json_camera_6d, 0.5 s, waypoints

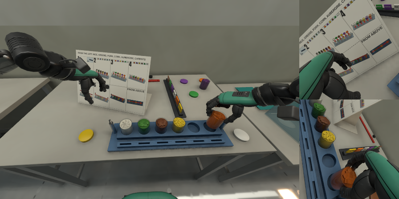R 276 69 404, 0 73 68, -73 -47 50, 45, tips 14 16 124, 24 76 125, 6 76 126, -10 43 55, -22 42 50. L -218 -21 415, -1 74 67, -22 65 -72, 64, tips 15 -7 125, 24 -86 126, 6 -86 126, -10 -40 66, -22 -39 59. Base. Head -2 34. Camera 435, 1 -74 -68
{"right": {"position": [0.276, 0.069, 0.404], "rotation": [-0.683, 0.499, -0.534, -0.731, -0.466, 0.499], "gripper": 0.045, "thumb": [0.014, 0.016, 0.124], "index": [0.024, 0.076, 0.125], "middle": [0.006, 0.076, 0.126], "ring": [-0.010, 0.043, 0.055], "little": [-0.022, 0.042, 0.050]}, "left": {"position": [-0.218, -0.021, 0.415], "rotation": [0.975, 0.153, -0.161, -0.222, 0.654, -0.723], "gripper": 0.064, "thumb": [0.015, -0.007, 0.125], "index": [0.024, -0.086, 0.126], "middle": [0.006, -0.086, 0.126], "ring": [-0.010, -0.040, 0.066], "little": [-0.022, -0.039, 0.059]}, "base": [0.000, 0.000, 0.000], "head": [-0.040, 0.602]}

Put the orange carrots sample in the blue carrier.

{"right": {"position": [0.275, 0.096, 0.431], "rotation": [-0.683, 0.509, -0.524, -0.731, -0.468, 0.497], "gripper": 0.030, "thumb": [0.015, 0.034, 0.121], "index": [0.023, 0.066, 0.124], "middle": [0.006, 0.066, 0.123], "ring": [-0.011, 0.044, 0.055], "little": [-0.022, 0.042, 0.050]}, "left": {"position": [-0.218, -0.021, 0.415], "rotation": [0.975, 0.153, -0.161, -0.222, 0.654, -0.723], "gripper": 0.064, "thumb": [0.015, -0.007, 0.125], "index": [0.024, -0.086, 0.126], "middle": [0.006, -0.086, 0.126], "ring": [-0.010, -0.040, 0.066], "little": [-0.022, -0.039, 0.059]}, "base": [0.000, 0.000, 0.000], "head": [-0.038, 0.600]}
